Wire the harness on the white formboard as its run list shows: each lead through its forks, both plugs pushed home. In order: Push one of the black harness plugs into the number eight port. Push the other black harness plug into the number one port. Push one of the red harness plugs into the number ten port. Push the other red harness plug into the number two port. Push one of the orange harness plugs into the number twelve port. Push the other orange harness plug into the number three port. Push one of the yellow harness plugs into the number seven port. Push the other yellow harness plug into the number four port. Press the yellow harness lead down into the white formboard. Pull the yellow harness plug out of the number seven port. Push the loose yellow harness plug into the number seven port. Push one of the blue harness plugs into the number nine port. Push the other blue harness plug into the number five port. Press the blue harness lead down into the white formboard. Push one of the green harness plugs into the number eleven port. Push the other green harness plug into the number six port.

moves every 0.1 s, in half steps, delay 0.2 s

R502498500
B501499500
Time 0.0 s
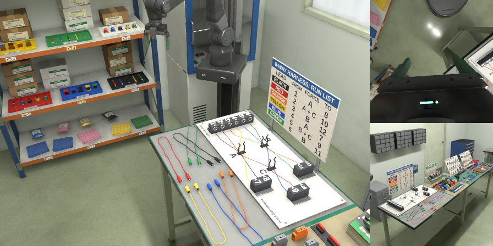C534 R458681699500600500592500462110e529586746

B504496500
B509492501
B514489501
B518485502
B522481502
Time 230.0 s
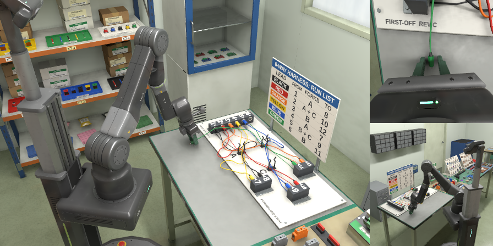C534 R503759591522596514552500415032e465618562

hold
hold
hold
hold
R503490494498500502500
R503480488496500503500
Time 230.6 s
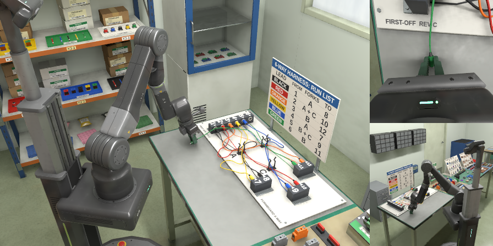C534 R503759591522596514552500415013e465618562

R500472480493502507500
R499462456488506515500
R494460431487510523500
R485468406489516525500
R477482392491528523500
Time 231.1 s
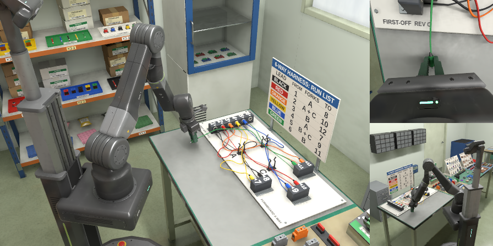C534 R503752585515599507550499413013e463610555

R467494393494542515500
R458502416497554510500
R458506461498566504500
R467506508498576502500
R482504550500580500500
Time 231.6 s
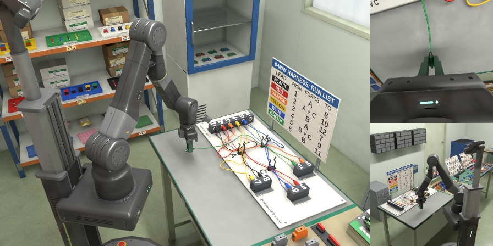C534 R495750561500600501516501401013e464605546

R501502575500582500500
R524496582500582500500
R547492580500582500500
R567488577502578500500
R580488570502574500500
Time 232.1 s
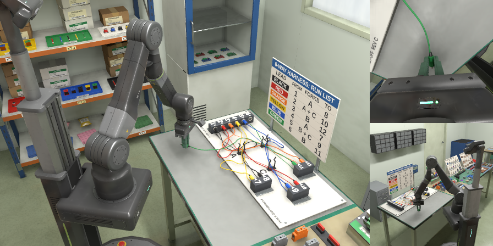C534 R495750577500600499444500417013e462609554

R586486559502566500500
R589486549500558500500
R592486541500548498500
R592488537500538498500
R592492535500526498500
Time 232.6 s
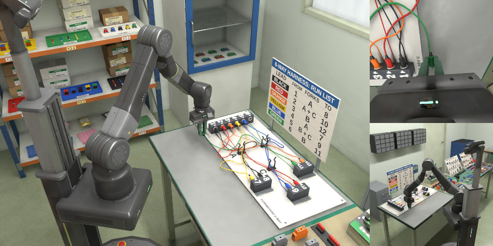C534 R518747594500600500406499465013e473618557

R592496535500516500500
R589498533502510500500
R577498530502506498500
R554498521
R531498512
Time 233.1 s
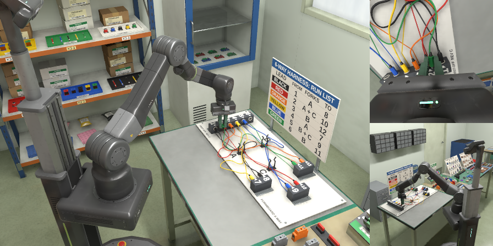C534 R542746604499600500401499484013e484631561

R512496503
R502496500500502500500
hold
hold
hold
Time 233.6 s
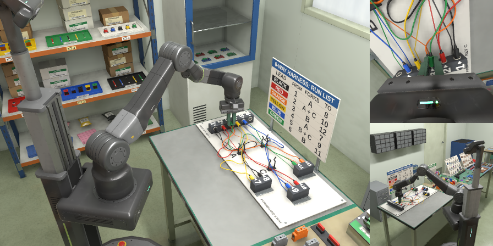C534 R548746606500600500401500485013e487634561

hold
hold
R496498500
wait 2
R498498498
hold
R510498501500500498500
R525498507
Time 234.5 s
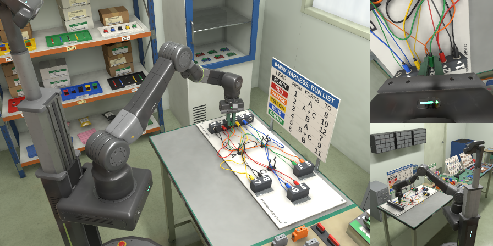C534 R548746606500600500401500485013e486634561

R549498514502498496500
R570498519503496492500
R584496522503490488500
R586498523504484486500
R578500520504476486500
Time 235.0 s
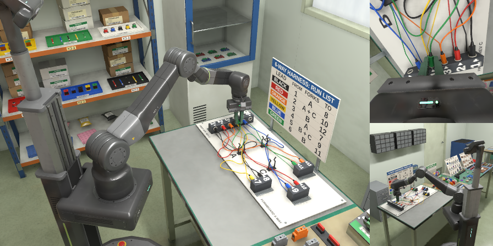C534 R563746610505600501402505482013e493643563

R566506520503472488500
R546514518501476490500
R527524511501484494500
R511522507
R504518502
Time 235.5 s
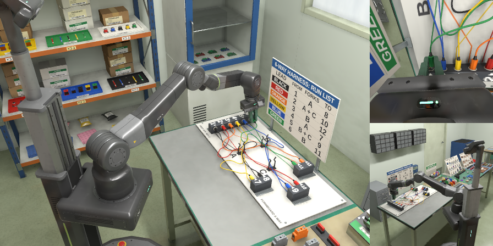C534 R579749616513599505408514462013e499657565

hold
R496502500
hold
hold
R496498502
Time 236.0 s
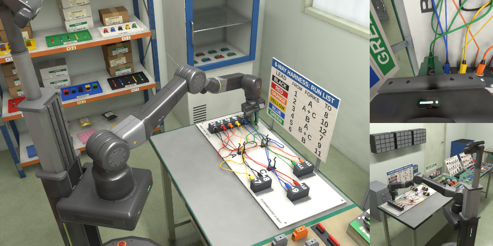C534 R579752616513599505409514462013e499660565

R493498507
R492498513
R490496517
R490496519
R490496517
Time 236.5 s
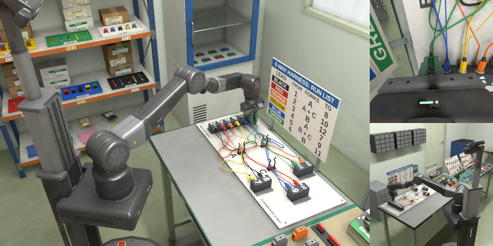C534 R578752619513599505409514462013e499661567

R490498519
R490498519
hold
hold
hold
